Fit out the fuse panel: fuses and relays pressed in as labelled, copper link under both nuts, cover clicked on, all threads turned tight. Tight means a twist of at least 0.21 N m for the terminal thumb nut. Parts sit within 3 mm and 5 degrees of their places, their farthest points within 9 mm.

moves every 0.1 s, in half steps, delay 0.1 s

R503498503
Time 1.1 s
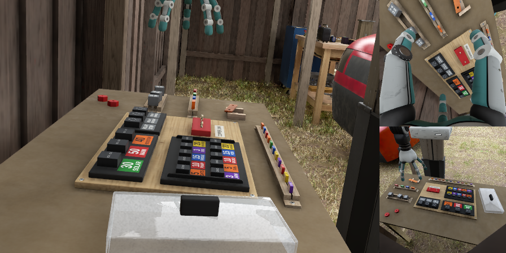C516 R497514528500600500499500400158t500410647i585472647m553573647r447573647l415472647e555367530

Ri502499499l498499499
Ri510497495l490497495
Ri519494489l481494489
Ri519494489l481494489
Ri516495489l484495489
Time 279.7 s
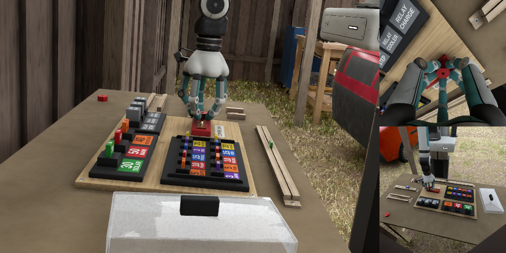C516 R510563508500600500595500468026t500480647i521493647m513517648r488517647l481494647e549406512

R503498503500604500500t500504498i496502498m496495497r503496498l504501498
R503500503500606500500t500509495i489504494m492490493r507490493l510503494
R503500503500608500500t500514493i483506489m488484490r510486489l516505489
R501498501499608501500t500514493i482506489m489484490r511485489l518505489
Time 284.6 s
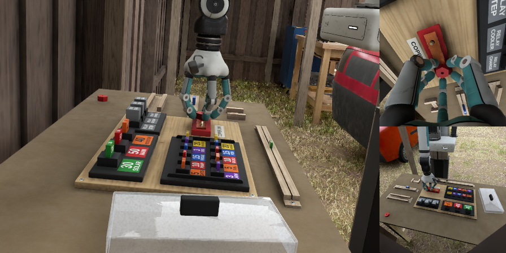C516 R511563508500600500454500589037t500474647i525491647m516521647r485522646l475492646e549406512

R501498501500392500500
R501498501500394500500
R503498503500394500500
R501498501500392500500
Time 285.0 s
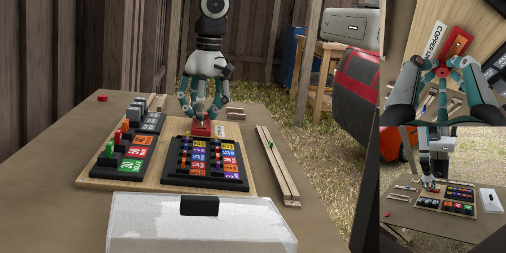C516 R511563508500600500405500530037t500474647i525491647m516521647r484521646l475492646e550406512

R501500501500392500500
R501500501500392500500
R503498503500394500500
R503498503500394500500
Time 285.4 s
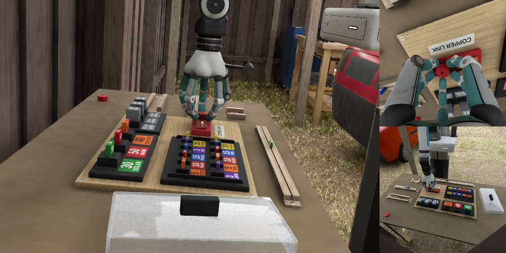C516 R511563508500600500412500453037t500474647i525491647m516521647r484521646l475492646e549406512

R501498501500392500500
R501498501500392500500
R501498501500394500500
R501498501500394500500
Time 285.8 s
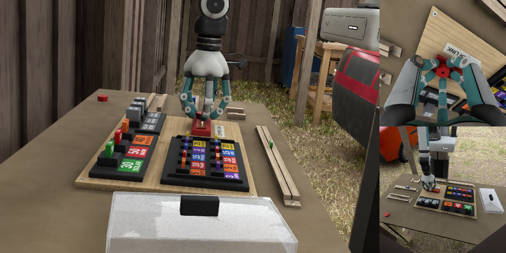C516 R511563508500600500471500404037t500474647i525491647m516521647r484521646l475492646e549406512

R501500501500392500500
R503500503500392500500
R503498503500392500500
R501498501500394500500
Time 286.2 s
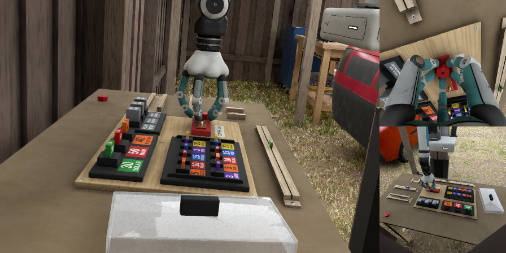C516 R511563508500600500548500412037t500474647i525491647m516521647r484521646l475492646e549406513

R501498501500394500500
R501498501500392500500
R503498503500392500500
R503498503499420501500
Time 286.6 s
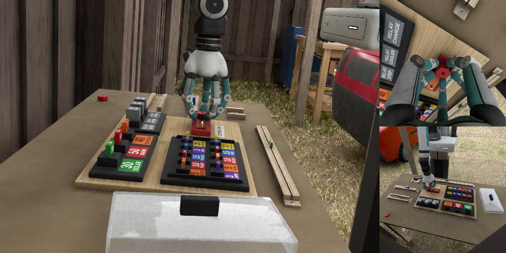C516 R510563508500600500596500472037t500474647i525491647m516521647r484521646l475492646e549406512

R501498501499462501500
R501498501
hold
Rt500501500i499501500
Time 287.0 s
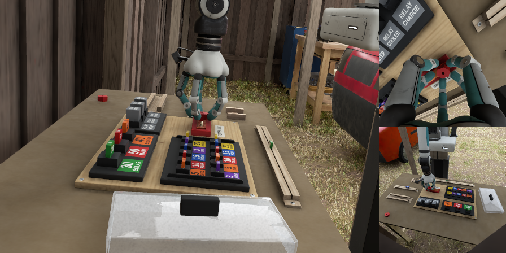C516 R511563508500600500599500488037t500474647i525491647m516521647r484521646l475492646e549406513

R501500501500502500500t500504500i496502500m498497500r502497500l503501500
Rt500505500i495502500m497496500r503497500l504501500
R501498501500504500500t500505500i495502500r503496500
R503498503500506500500t500505500i494502500m497496500r503496500l504502500
R503498503500532500500t500505500i494502499m497496500r503496500l504502500
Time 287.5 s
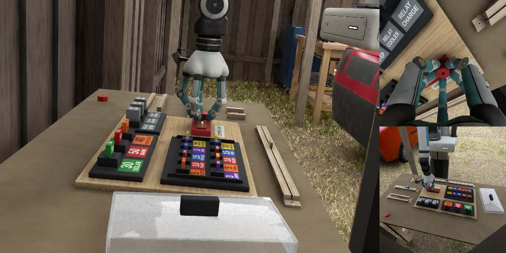C516 R510563508500600500599500486029t500479647i521493647m513518647r486519647l478493646e549406512

R501498501500572500500t500505500i494502500m497496500r500500499l504502501
R501498501500598500500t500500499i499501499m500500499r500500499l502501500
R501498501500606500500t500506497i492503496m495494496r505492496l506502497
R503500500500608500500t500510494i485506491m490488491r510486492l513503492
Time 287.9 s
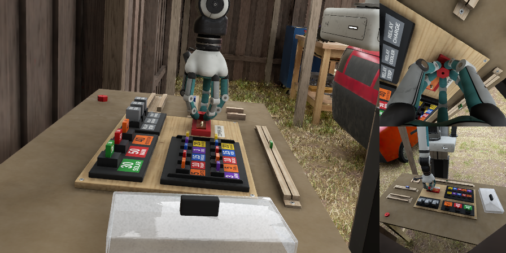C516 R511563508500600500578500437027t500480647i519493648m513517647r487519647l480494647e549406513

R503500500500608500500t500514492i480508487m486484488r512482489l517505489
R501498501500608500500t500513493i481508488m487485489r511484490
R501498501499608501500m487486490
R501496501499608501500r512485490l515505491
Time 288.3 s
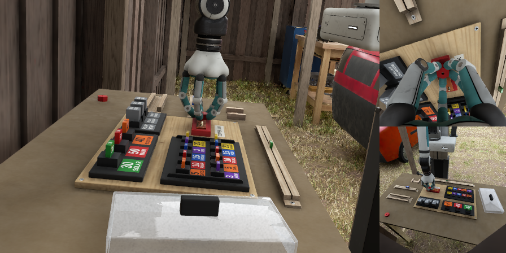C516 R511563508500600500510500401023t500482646i517493647m513515646r488517646l482494646e549406513

R500496500500606500500
R500496500500606500500
R500496500500608500500
R500496500500608500500
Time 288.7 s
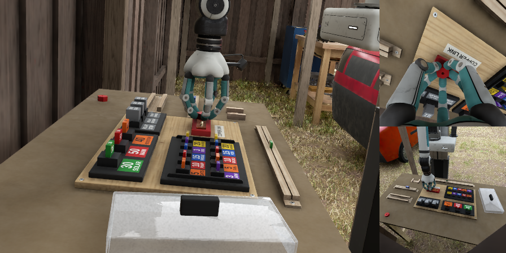C516 R511563508500600500437500423023t500482646i517493647m513515646r488517646l482494646e549406512

R500496500500608500500
R500496500499608501500
R500496500499608501500
R500496503500608500500i482509489m486487490l516504491
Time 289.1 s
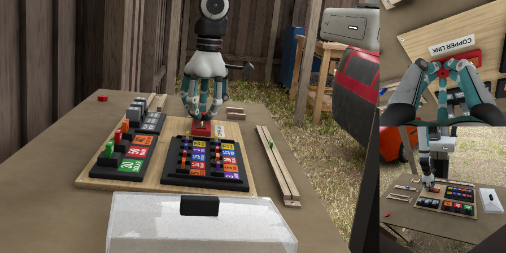C516 R511563508500600500400500491023t500482646i517493647m513515646r488517646l482494646e549406512

R499496501500608500500
R499496501500608500500
R500496503500608500500
R500496503499606501500
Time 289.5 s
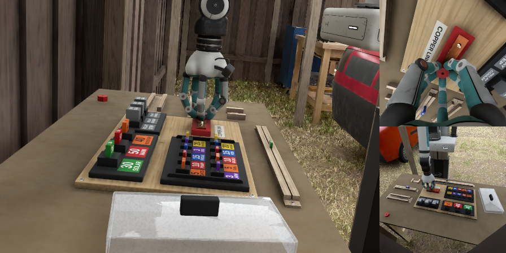C516 R511563508500600500424500564023t500482646i517494647m512515646r487517646l482494646e549406512

R501496501500606503500
R501496501500608500500
R500496503500608500500
R500496503500608500500r513486491l516505491
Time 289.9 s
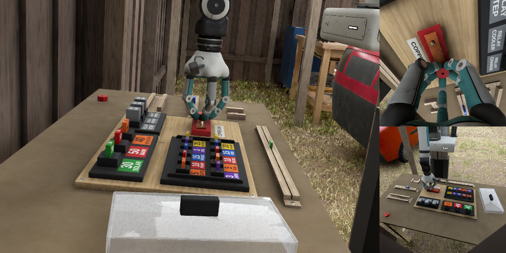C516 R511563508500600500492500600023t500482646i517494647m512515646r487517646l482494646e549406512

R501496501499608501500
R503496503499608501500
R503496503500608500500
R501496501500608500500
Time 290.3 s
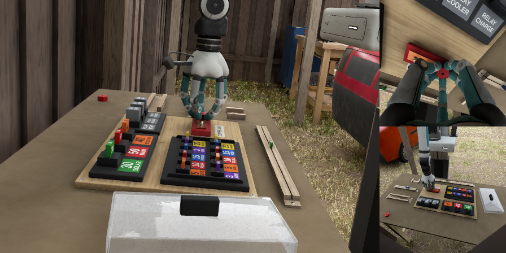C516 R511563508500600500565500576023t500482646i517494647m512516646r487517647l482494646e549406512

R501496501500594500500
R503496503500554500500
R503496503500520500500i483510489m485487490r513485490
hold
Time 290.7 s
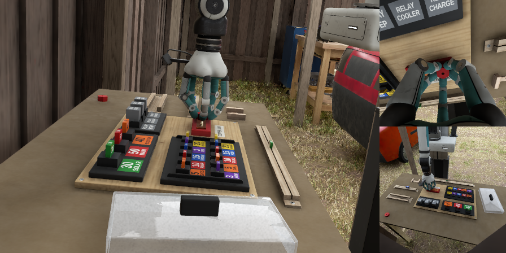C516 R510563508500600500595500532023t500482646i517493647m513515646r488517647l482495646e549406512

hold
R503496503499498501500t500508496i488507493m490491494r508490494l511502494
Rt500502499i497502499m497498499r502497499l503501499
R501496501500498500500t500499500i501500500m500501500r500501500l499500500
